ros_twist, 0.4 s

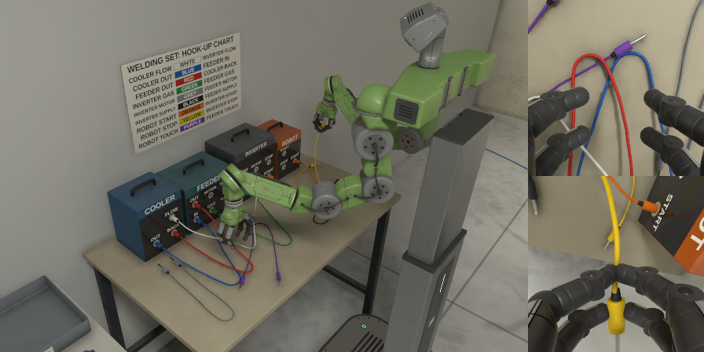R 597 -310 255, 27 -16 -95, 91 36 20, 0, tips 18 -4 146, 18 6 147, -18 12 146, -18 -13 145. L 407 460 170, 0 0 -100, 0 100 0, 44, tips 18 30 147, 18 -30 146, -18 -30 146, -18 30 147. Base. Camera -500 1344 1227, 56 -64 -53, -75 -66 1

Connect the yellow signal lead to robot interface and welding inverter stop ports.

right_twist: {linear: {x: -0.009, y: 0.001, z: 0.250}, angular: {x: -0.53, y: -0.41, z: 0.46}}
right_gripper: {position: 0.000}
right_thumb: {thumb_x: 0.000, thumb_y: 0.000, thumb_z: 0.000}
right_index: {index_x: 0.000, index_y: 0.000, index_z: 0.000}
right_middle: {middle_x: 0.000, middle_y: 0.000, middle_z: 0.000}
right_ring: {ring_x: 0.000, ring_y: 0.000, ring_z: 0.000}
left_twist: {linear: {x: 0.000, y: 0.000, z: 0.000}, angular: {x: 0.00, y: 0.00, z: 0.00}}
left_gripper: {position: 0.043}
left_thumb: {thumb_x: 0.000, thumb_y: 0.000, thumb_z: 0.000}
left_index: {index_x: 0.000, index_y: 0.000, index_z: 0.000}
left_middle: {middle_x: 0.000, middle_y: 0.000, middle_z: 0.000}
left_ring: {ring_x: 0.000, ring_y: 0.000, ring_z: 0.000}
cmd_vel: {linear: {x: 0.000, y: 0.000}, angular: {z: 0.000}}
